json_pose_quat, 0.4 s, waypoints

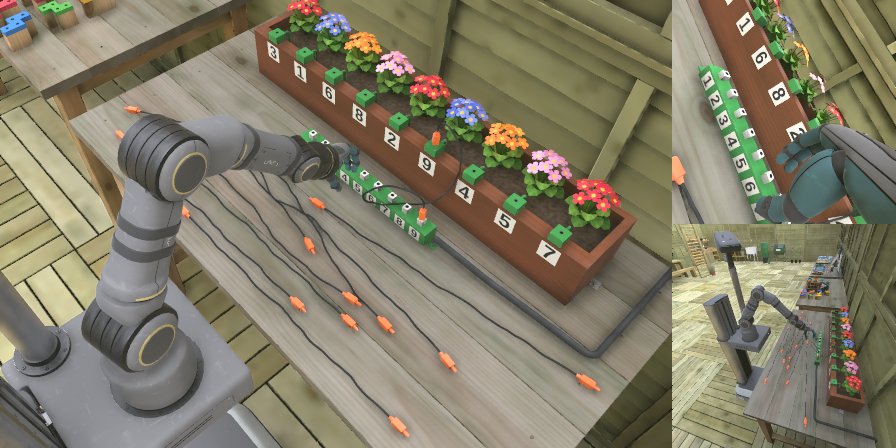R 562 98 124, 22 -12 -97, 92 34 17, 39, tips 13 13 104, 18 65 105, 3 65 105. Base. Camera -2 -494 1035, 41 45 -79, 74 -67 0
{"arm": {"position": [0.562, 0.098, 0.124], "rotation": [0.125, 0.572, 0.811, 0.015], "gripper": 0.039, "thumb": [0.013, 0.013, 0.104], "index": [0.018, 0.065, 0.105], "middle": [0.003, 0.065, 0.105]}, "base": [0.000, 0.000, 0.000]}

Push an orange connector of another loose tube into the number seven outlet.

{"arm": {"position": [0.550, 0.122, 0.064], "rotation": [-0.033, 0.634, 0.769, 0.074], "gripper": 0.040, "thumb": [0.013, 0.014, 0.104]}}
